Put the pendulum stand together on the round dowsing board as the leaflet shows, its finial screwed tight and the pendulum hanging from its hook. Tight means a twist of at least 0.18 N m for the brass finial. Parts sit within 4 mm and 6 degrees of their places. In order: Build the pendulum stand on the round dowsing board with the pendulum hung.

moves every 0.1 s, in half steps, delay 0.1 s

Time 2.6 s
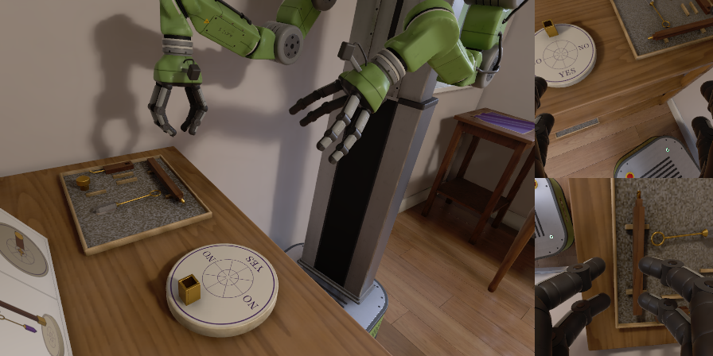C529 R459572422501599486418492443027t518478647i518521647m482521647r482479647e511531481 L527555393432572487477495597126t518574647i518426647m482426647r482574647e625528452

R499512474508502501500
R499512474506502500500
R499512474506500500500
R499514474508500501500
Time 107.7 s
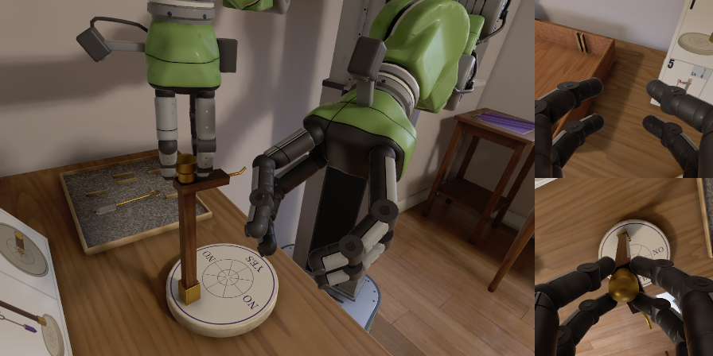C529 R480546337500600500471500596008t519487646i518512647m482513646r482487647e499498411 L508543300451554431418500558036t518526646i518474647m482474647r482526647e581529404

Rt500505500i500494500m500495500r500505500
Rt500505500i500495499m500495500r500506500
R501500504500504500500t500505500m500495500r500501499
R501500504500522500500t500505497i500490495m500492496r500509495
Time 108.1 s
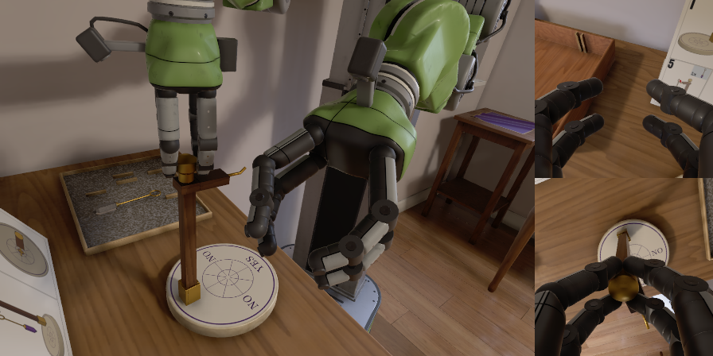C529 R480546337500600500471500596000t519493647i518507647m482509647r482492647e499498411 L508543299451554431418500558036t518526646i518474647m482474647r482526647e581529404

R501498504500546500500t500516491i500474486m500476487r500525486
R500498503500576500500t499525484i500463474m500465476r500536476
R500498503500598500500t499527483i500462472m500464474r500537474
R501498504500608500500i500463473m500465475r500535476
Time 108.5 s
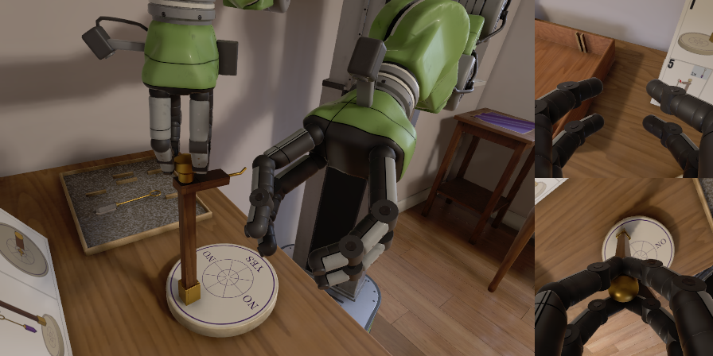C529 R480546337500600500512500599000t519495646i518504646m482505645r482496645e499496411 L508543299451554431418500558036t518526646i518474647m482474647r482526647e581529404

R501496504498610501500
R501496504498610501500
R500496506500610500500r500535475
R500498503500610500500
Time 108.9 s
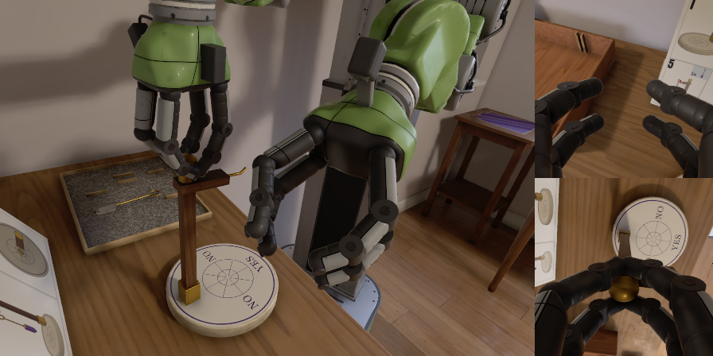C529 R480546337499600500580500560000t519495646i518504646m482505645r482496645e499494412 L508543299451554431418500558036t518526646i518474647m482474647r482526647e581529404

R500498503500610500500
R501496504500610500500
R500496506500610500500
R500498503500610500500
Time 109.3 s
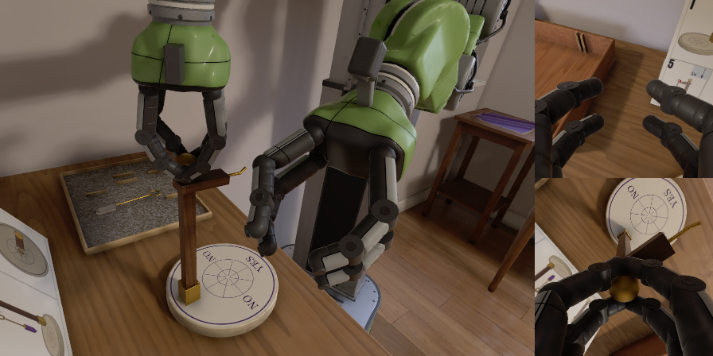C529 R480546337500600501599500484000t519495646i518504646m482505645r482496645e499491412 L508543299451554431418500558036t518526646i518474647m482474647r482526647e581529404

R500498503500610500500
R501498504498610501500
R500498506498612501500
R500498506500610500500
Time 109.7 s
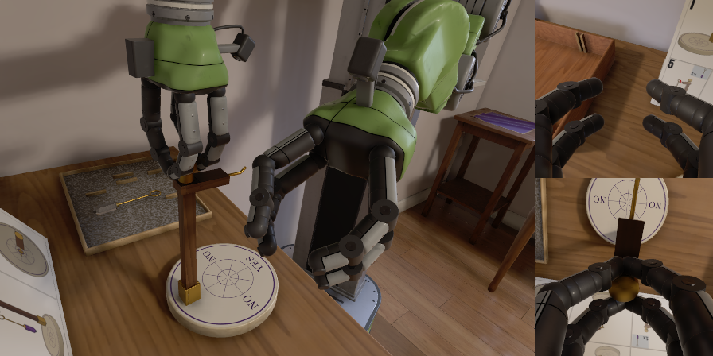C529 R480547337500600501556501417000t519495646i518504646m482505645r482496645e499487412 L508543299451554431418500558036t518526646i518474647m482474647r482526647e581529404

R501498504499610498500
R500498503500610500500
R500498503500610500500
R501498504500610500500
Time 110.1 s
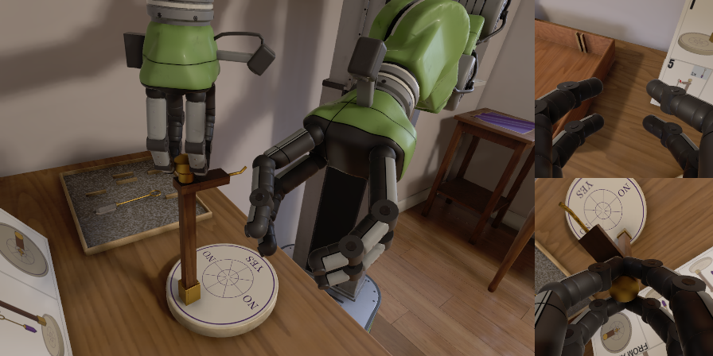C529 R480547337501600501478501402000t519495646i518504646m482505645r482496645e499482412 L508543299451554431418500558036t518526646i518474647m482474647r482526647e581529404

R501498504498610501500
R501498504498610501500
R501498504500610500500
R501498504500610500500
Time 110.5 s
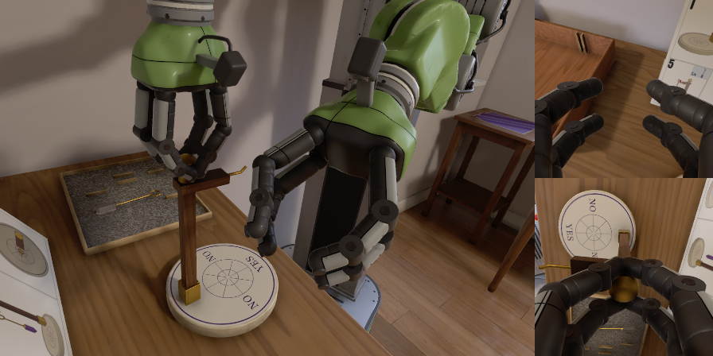C529 R480547337500600500414500449000t519495646i518504646m482505645r482496645e499478413 L508543299451554431418500558036t518526646i518474647m482474647r482526647e581529404

R498498504500610500500
R498498504500610500500
R501498504500606500500
R501498504500588500500
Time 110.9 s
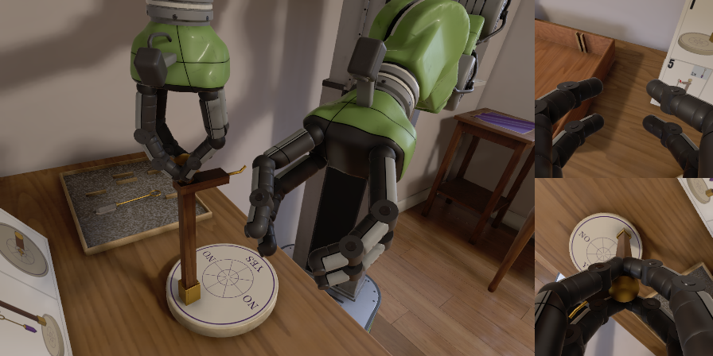C529 R480547337500600500404500527000t519495646i518504646m482505645r482496645e499478413 L508543299451554431418500558036t518526646i518474647m482474647r482526647e581529404

R501498504500564500500t500525484r500534476
R501498504498538501500t500517490i500473483m500475484r500525485
R501498504498516501500t500500497i500495495m500495496r500504496
R501498504500504500500t499488501i500512500m500511501r500488501
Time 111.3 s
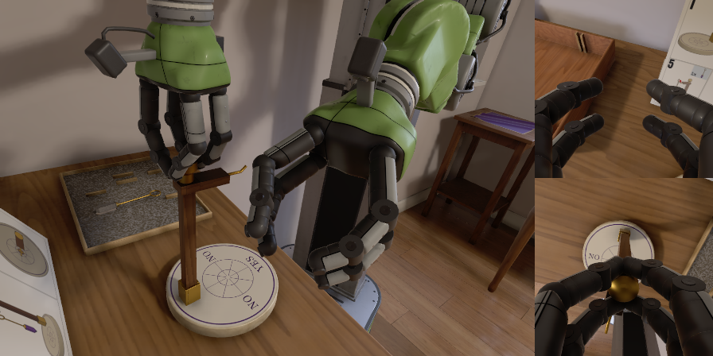C529 R480547337500600499422500563000t519495646i518504646m482506646r482496645e499478413 L508543299451554431418500558036t518526646i518474647m482474647r482526647e581529404

Rt499488501i500514500m500513501r500486501
R500496503i500515502r500487502
Rt500495501i500508502m500506501
Rt500498500i500503500
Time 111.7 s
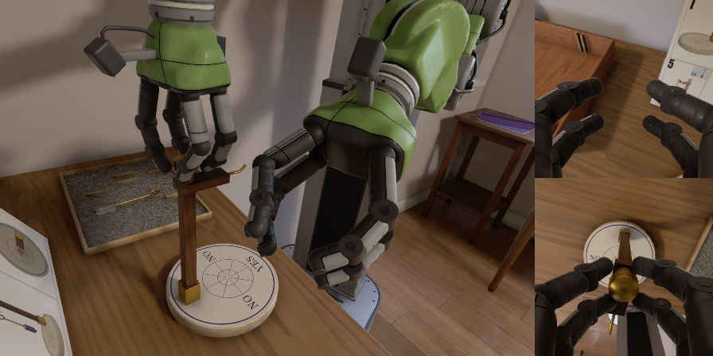C529 R480547337500600500423500563020t518482646i518518646m482517646r482482646e499478413 L508543299451554431418500558036t518526646i518474647m482474647r482526647e581529404

Ri500499500r500500501
Ri500499500
Rt500501500r500501500
R501498504500494500500e499510498 Le497498497
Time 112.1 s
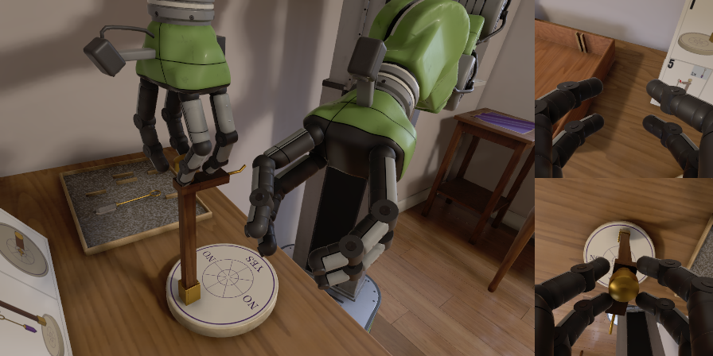C529 R480547337500600500423500563021t518481646i518519647m482518647r482481647e499478413 L508543299451554431418500558036t518526646i518474647m482474647r482526647e581529404

R501498504500474500500e499526498 Le497496497
R501500504500448500500e499538498 Le497496497
R501500504500418500500
R500498503500398500500
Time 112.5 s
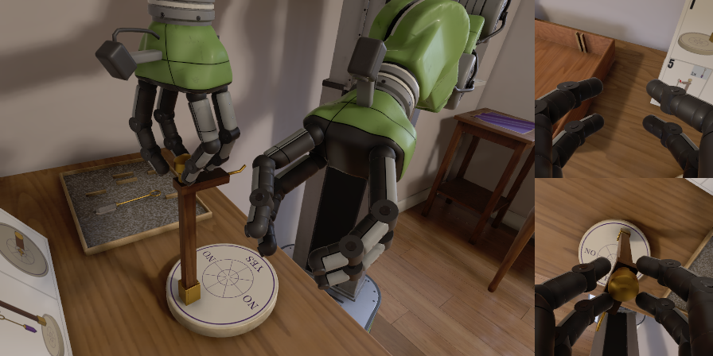C529 R480547337500600500405500531020t518482646i518519647m482518647r482482647e499484413 L508543300451554431418500558036t518526646i518474647m482474647r482526647e582529404

R500496503500392500500
R501498504500390500500
R501498504499390498500
R500500506500390500500
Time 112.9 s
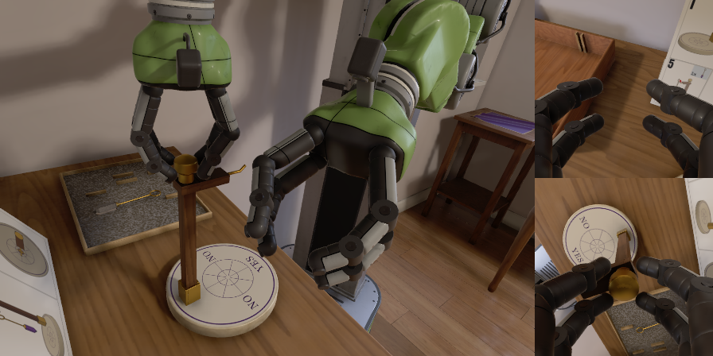C529 R480546337500600500412500453020t518482646i518519647m482518647r482482647e499487413 L508543299451554431418500558036t518526646i518474647m482474647r482526647e582529404

R498498504500392500500
R500498503500390500500
R500498503500390500500
R501498504500390500500
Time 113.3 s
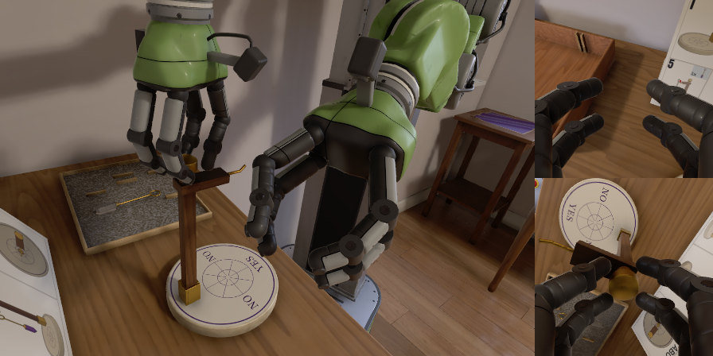C529 R480546337500600500473500404020t518482646i518519647m482518647r482482647e499490412 L508543299451554431418500558036t518526646i518474647m482474647r482526647e582529404

R501498504500390500500
R501498504500390500500
R500498503500390500500
R500498503500390500500
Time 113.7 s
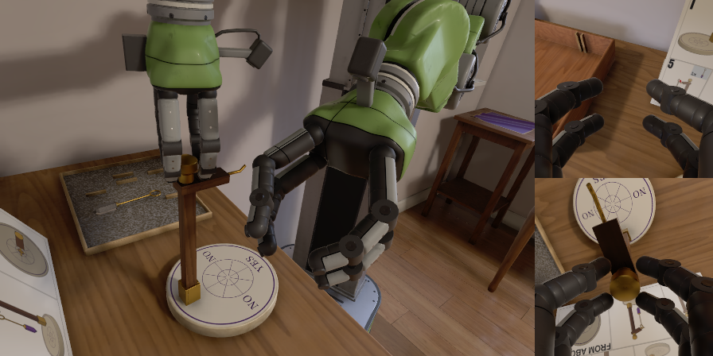C529 R480546337500600500551500414020t518482646i518519647m482518647r482482647e499492412 L508543299451554431418500558036t518526646i518474647m482474647r482526647e582529404

R501498504500390500500
R501498504500390500500
R501498504500390500500
R500498503500390500500
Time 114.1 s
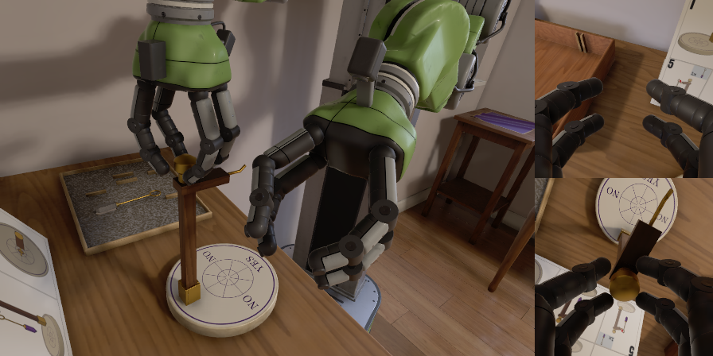C529 R480546337500600500597500478020t518482646i518519647m482518647r482482647e499494412 L508543299451554431418500558036t518526646i518474647m482474647r482526647e582529404

R500498503500390500500
R501498504500390500500
R501498504500390500500
R501498504498390501500
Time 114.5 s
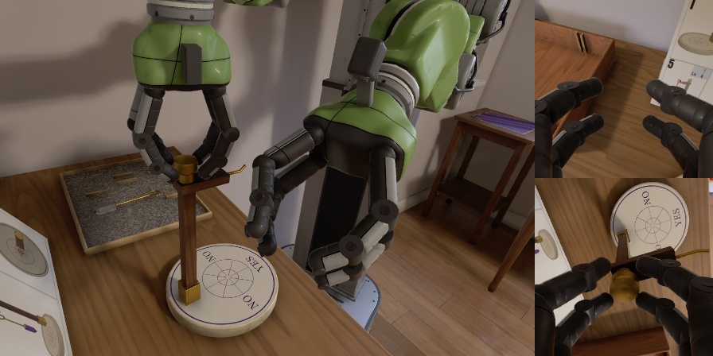C529 R480546337500600501583500556020t518482646i518519647m482518647r482482647e499496411 L508543299451554431418500558036t518526646i518474647m482474647r482526647e582529404

R501498504500390500500
R501498504500390500500
R500496503500392500500
R501500504500396500500t500503500i500496500m500496500r500504500
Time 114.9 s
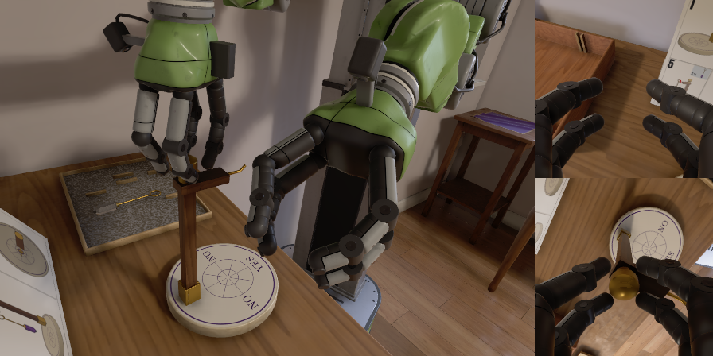C529 R480546337500600500517500599020t518482646i518519647m482518647r482482647e499498411 L508543299451554431418500558036t518526646i518474647m482474647r482526647e582529404

R500498503499416498500t500505500i500495500m500495500r500505500
R501498504500442500500i500494500m500495500r500505500
R501496504498468501500t500505500i500494500m500495500r500505500
R501498504t500504500i500494500m500495500r500505500
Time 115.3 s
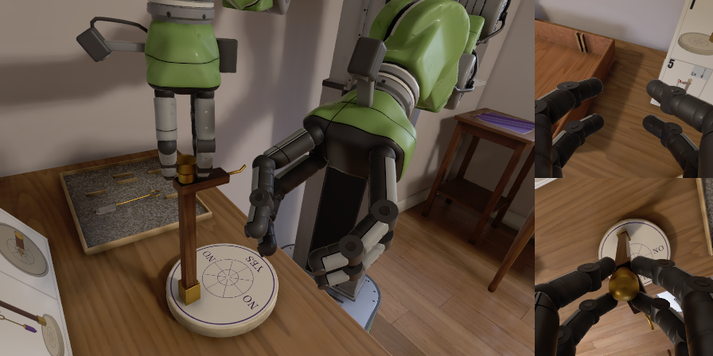C529 R480546337499600500471500596009t518487646i518513647m482513647r482487647e499498411 L508543299451554431418500558036t518526646i518474647m482474647r482526647e582529404

R498498504500498500500t500504500i500494500m500495500r500505500
R498498504t500505500i500494500m500495500r500505500
Ri500495500m500494500r500506500
R501498504500506500500t500505500
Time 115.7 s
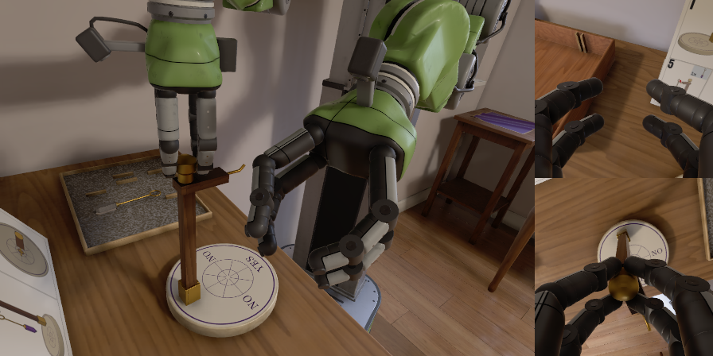C529 R480546337499600500470500596000t518492647i518507648m482508647r482492647e499498411 L508543299451554431418500558036t518526646i518474647m482474647r482526647e582529404

R501498504500526500500t500508496i500486493m500487494r500513494
R501500504500550500500t500519490i500471483m500472484r500528484
R501500504499578498500t500527483i500461472m500461472r500539472
R500498503499598498500t500527483i500462472r500538472
